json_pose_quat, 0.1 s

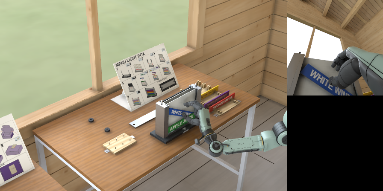R 522 -433 147, 31 -95 -6, -46 -20 87, 31, tips 19 30 149, 31 83 151, 8 79 149, -13 48 79. Base. Camera 1550 1085 1344, -39 -76 -52, -89 46 -1
{"arm": {"position": [0.522, -0.433, 0.147], "rotation": [0.629, 0.722, -0.075, 0.277], "gripper": 0.031, "thumb": [0.019, 0.030, 0.149], "index": [0.031, 0.083, 0.151], "middle": [0.008, 0.079, 0.149], "ring": [-0.013, 0.048, 0.079]}, "base": [0.000, 0.000, 0.000]}

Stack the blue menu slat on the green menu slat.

{"arm": {"gripper": 0.060, "thumb": [0.020, -0.001, 0.150], "index": [0.026, 0.116, 0.152], "middle": [0.007, 0.054, 0.113], "ring": [-0.013, 0.048, 0.080]}}
